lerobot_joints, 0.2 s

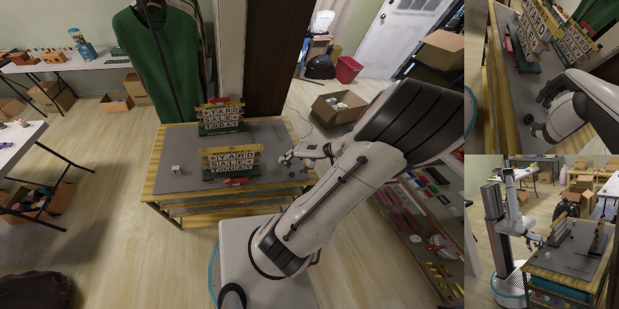R joints 51 20 121 28 66 -148, 415 -235 98, 0 0 -100, 67 74 0, 48, tips 21 31 176, 33 101 178, 9 102 178, -14 57 94, -30 56 85. Torso joints 540. Base. Head -6 53. Camera 15 147 798, 60 -6 -80, -11 -99 0
{"j1.pos": 51.0, "j2.pos": 19.6, "j3.pos": 120.8, "j4.pos": 27.6, "j5.pos": 65.9, "j6.pos": -148.3, "grip.pos": 36, "thumb_x.pos": 20.8, "thumb_y.pos": 31.5, "thumb_z.pos": 176.4, "index_x.pos": 33.4, "index_y.pos": 101.0, "index_z.pos": 178.0, "middle_x.pos": 9.4, "middle_y.pos": 101.6, "middle_z.pos": 178.1, "ring_x.pos": -13.7, "ring_y.pos": 57.2, "ring_z.pos": 93.8, "little_x.pos": -30.1, "little_y.pos": 55.6, "little_z.pos": 84.6, "t1.pos": 539.6, "forward.pos": 0.0, "left.pos": 0.0, "turn_left.pos": 0.0, "pan.pos": -6.2, "tilt.pos": 53.0}

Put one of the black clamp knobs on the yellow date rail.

{"j1.pos": 51.2, "j2.pos": 20.3, "j3.pos": 121.2, "j4.pos": 29.0, "j5.pos": 64.5, "j6.pos": -148.4, "grip.pos": 36, "thumb_x.pos": 20.9, "thumb_y.pos": 31.3, "thumb_z.pos": 176.4, "index_x.pos": 33.3, "index_y.pos": 101.0, "index_z.pos": 178.0, "middle_x.pos": 9.4, "middle_y.pos": 101.6, "middle_z.pos": 178.1, "ring_x.pos": -13.7, "ring_y.pos": 57.3, "ring_z.pos": 94.0, "little_x.pos": -30.5, "little_y.pos": 55.5, "little_z.pos": 84.7, "t1.pos": 539.5, "forward.pos": 0.0, "left.pos": 0.2, "turn_left.pos": 0.0, "pan.pos": -6.2, "tilt.pos": 53.0}
